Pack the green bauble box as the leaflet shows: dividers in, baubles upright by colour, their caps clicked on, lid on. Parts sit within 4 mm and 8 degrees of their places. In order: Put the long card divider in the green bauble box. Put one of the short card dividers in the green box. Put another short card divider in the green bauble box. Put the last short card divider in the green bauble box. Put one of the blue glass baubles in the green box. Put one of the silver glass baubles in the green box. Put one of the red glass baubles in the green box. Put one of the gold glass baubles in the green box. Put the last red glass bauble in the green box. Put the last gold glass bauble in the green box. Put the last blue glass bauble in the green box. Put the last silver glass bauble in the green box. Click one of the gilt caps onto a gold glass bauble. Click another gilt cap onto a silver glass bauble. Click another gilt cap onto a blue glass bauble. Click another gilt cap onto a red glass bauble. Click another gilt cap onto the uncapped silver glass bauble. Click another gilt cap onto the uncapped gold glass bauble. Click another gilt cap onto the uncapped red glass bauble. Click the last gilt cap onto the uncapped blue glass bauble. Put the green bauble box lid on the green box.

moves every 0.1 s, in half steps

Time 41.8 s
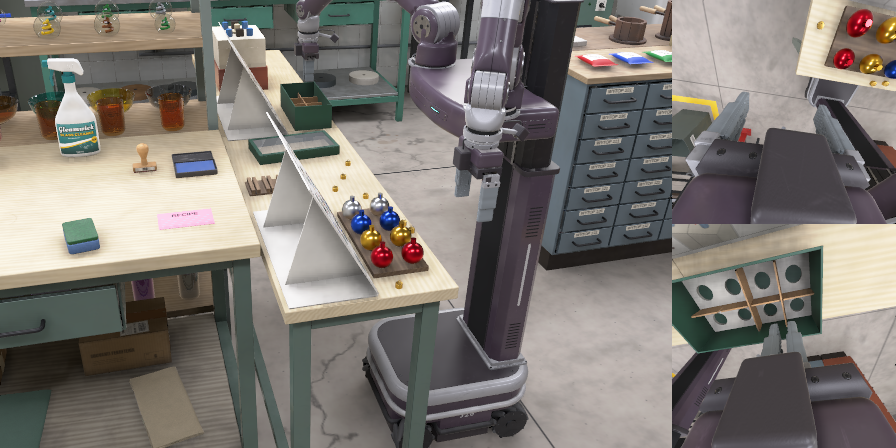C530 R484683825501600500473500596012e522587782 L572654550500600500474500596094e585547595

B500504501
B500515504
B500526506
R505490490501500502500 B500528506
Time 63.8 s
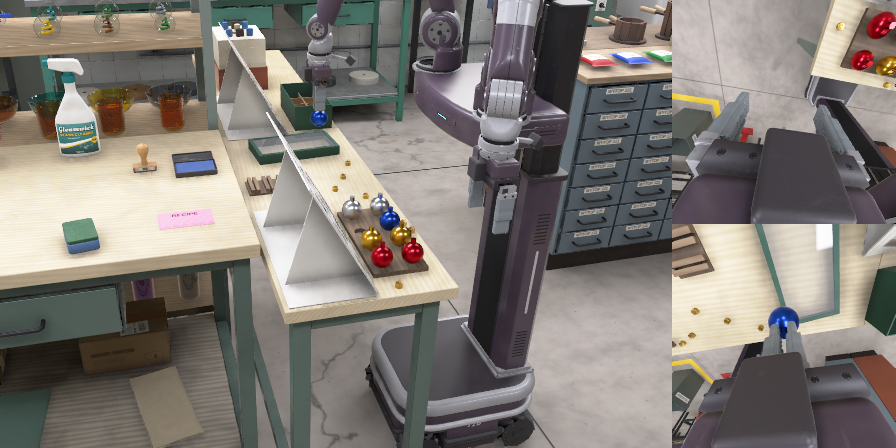C530 R494673732501600499472501596011e528555726 L578654540500600500472500596094e589547585

R474500609
R472500610
R474502611
R475502610
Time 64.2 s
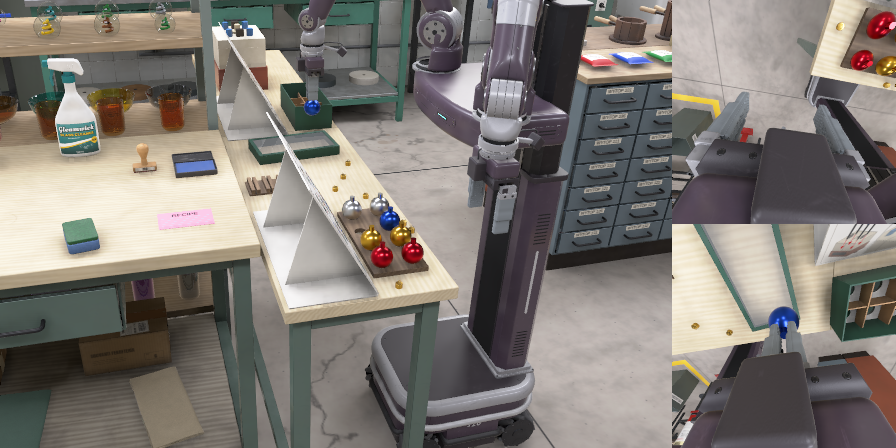C530 R488673755501600499472501596011e525559738 L577654540500600500472500596094e589547585

R475500607
R474500606
R474500603
R480502585
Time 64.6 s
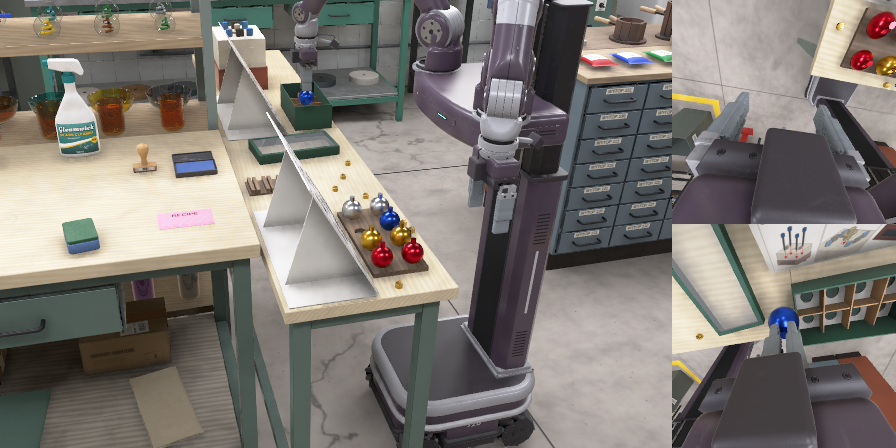C530 R483674777501600499472501596011e523566750 L577654540500600500472500596094e589547585

R486500564
R492500541
R495500522
R499498511
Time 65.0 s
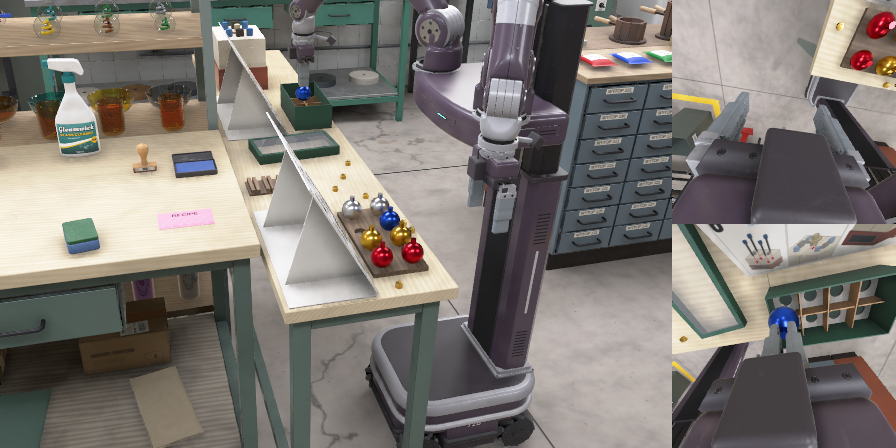C530 R481674786501600500472500596011e522570755 L577654540500600500472500596094e589547585

hold
hold
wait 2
R502498499
R502498496
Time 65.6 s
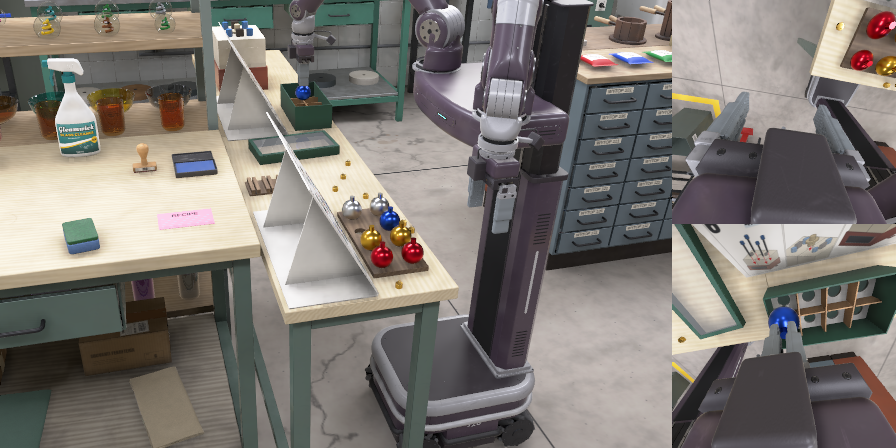C530 R481674787501600500472500596011e522570756 L577654540500600500472500596094e589547585

hold
hold
hold
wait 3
R500514503
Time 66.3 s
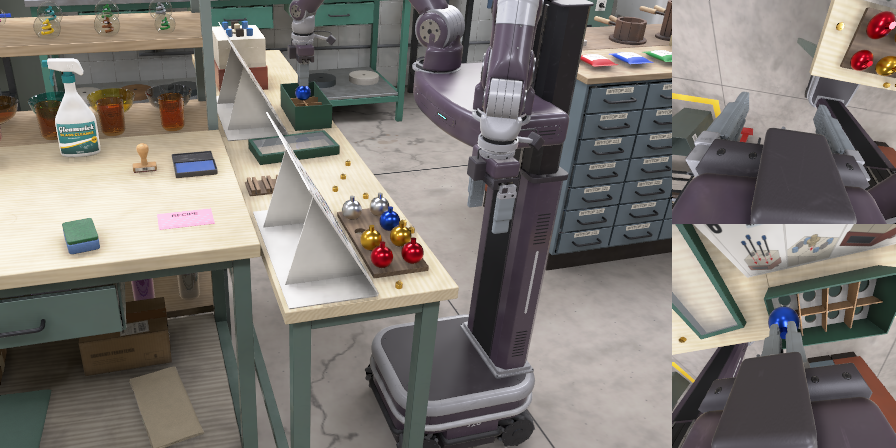C530 R481674786501600500472500596011e522570755 L577654540500600500472500596094e589547585

R498534504
R501556504
R501568502
R501570502
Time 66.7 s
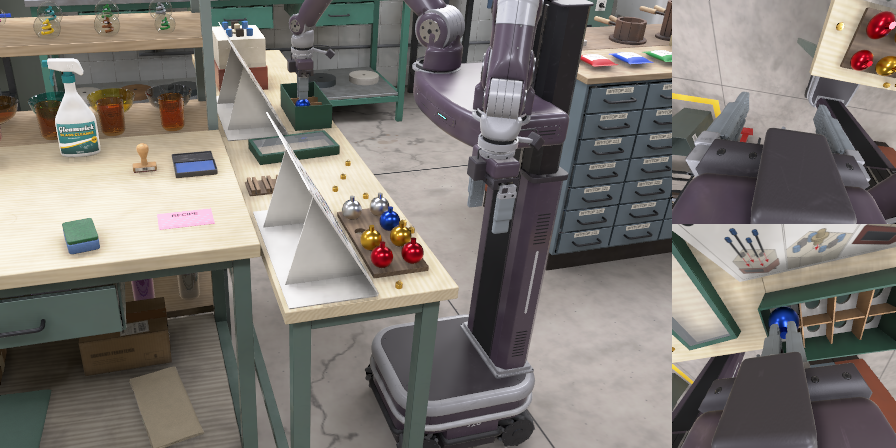C530 R481687787501600500472500596011e519578758 L577654540500600500472500596094e589547585

R501560502
R503542500
R502522499
R503508497
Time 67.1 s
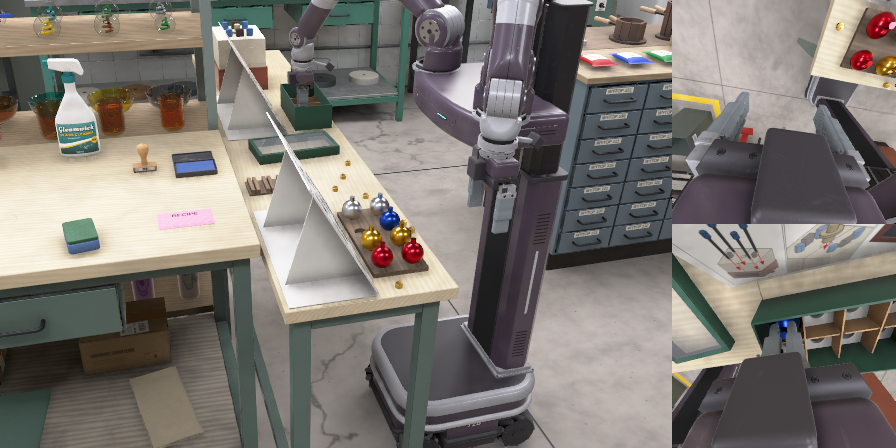C530 R481695787501600500472500596011e517585759 L577654540500600500472500596094e589547585

hold
hold
hold
hold
R501498502500500500511
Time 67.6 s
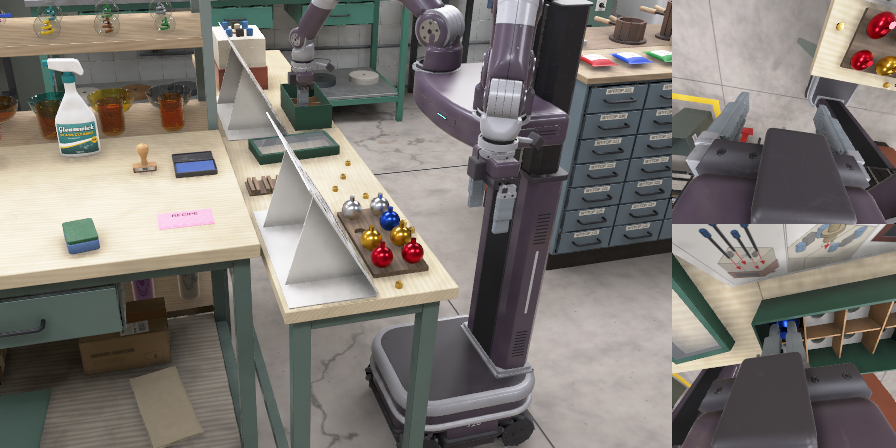C530 R481695787501600500472500596011e517585759 L577654540500600500472500596094e589547585

hold
hold
hold
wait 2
R502486499
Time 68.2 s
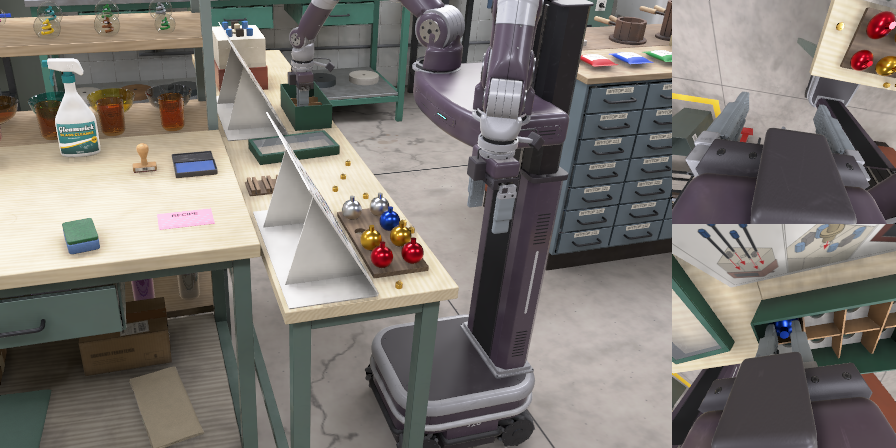C530 R481695787501600500472500596022e517585760 L577654540500600500472500596094e589547585

R502474499
R502460499
R503450495500500500508
R510444468
